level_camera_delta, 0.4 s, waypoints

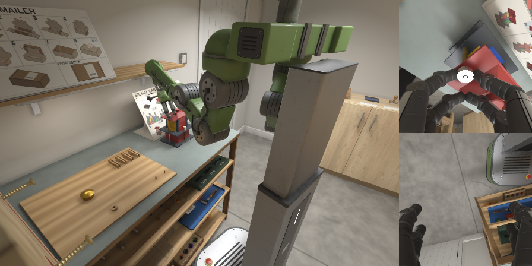R 525 546 1097, 0 100 0, -76 0 -65, 126, tips 18 -74 147, 18 74 147, -18 74 147, -18 -74 147. L -140 448 1033, 28 96 6, -19 0 98, 19, tips 19 17 147, 18 -18 147, -18 -7 143, -18 7 143. Base. Camera 635, 1 48 88, 100 -3 0

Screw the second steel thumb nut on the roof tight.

R501500500501500501500i500500500m500500500 L501501498500512500485t500489496i501513495m500502499r500498500 B500500500
